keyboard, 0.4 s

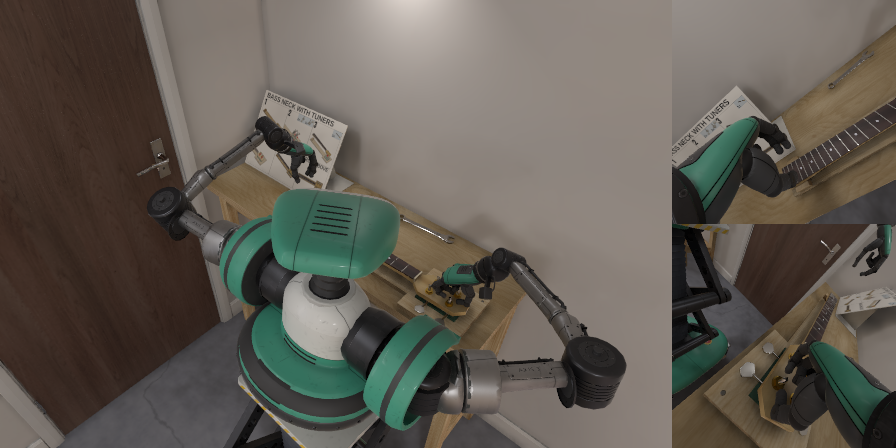R 310 969 803, 0 100 0, -86 0 52, 14, tips 17 26 107, 17 68 107, 7 43 74, -10 40 66, -21 39 60. L -101 809 1164, -1 100 -1, -68 -1 -73, 33, tips 15 -23 124, 23 -71 125, 6 -71 125, -10 -40 66, -21 -39 60. Base. Camera 1890, 0 65 76, 100 0 0

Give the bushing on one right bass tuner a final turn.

R> f15
